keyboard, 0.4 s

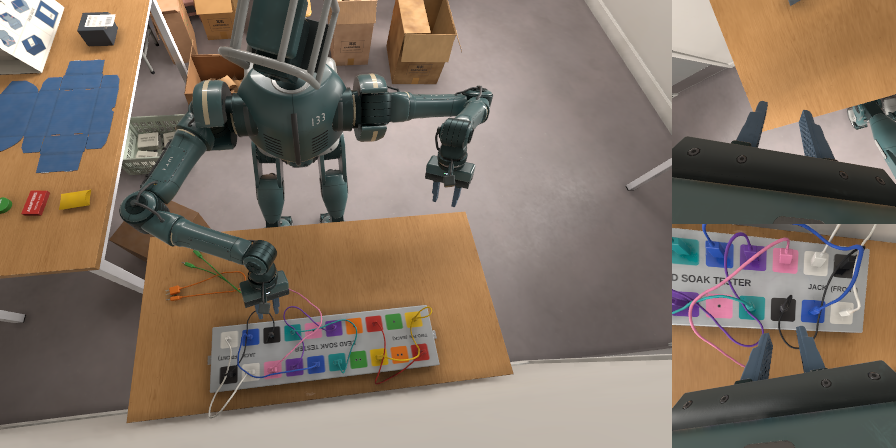R -144 897 142, -1 91 -42, -92 -18 -35, 32. L 336 788 432, 16 93 -33, -85 30 44, 42. Base. Camera 1045, 4 91 41, 100 -4 0

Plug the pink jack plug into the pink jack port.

R> a3 f8 w71 i13 q8 j6
